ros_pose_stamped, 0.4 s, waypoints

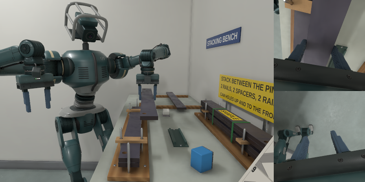R 368 -339 172, 0 1 -100, 13 -99 -1, 56. L 436 140 153, -1 1 -100, 66 75 0, 62. Base. Camera 1097 -457 335, -77 62 -16, 63 78 -1
right_pose: {position: {x: 0.3682, y: -0.3394, z: 0.1715}, orientation: {x: -0.998, y: -0.067, z: -0.001, w: 0.004}}
right_gripper: {position: 0.0558}
left_pose: {position: {x: 0.4362, y: 0.1403, z: 0.1527}, orientation: {x: -0.354, y: -0.935, z: -0.002, w: 0.008}}
left_gripper: {position: 0.0616}
base: {forward: 0.0000, left: 0.0000, turn_left: 0.000}

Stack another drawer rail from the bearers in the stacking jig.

right_pose: {position: {x: 0.3680, y: -0.3396, z: 0.1720}, orientation: {x: -0.998, y: -0.067, z: -0.001, w: 0.005}}
left_pose: {position: {x: 0.4771, y: 0.0177, z: 0.1415}, orientation: {x: -0.354, y: -0.935, z: 0.001, w: 0.005}}
left_gripper: {position: 0.0518}
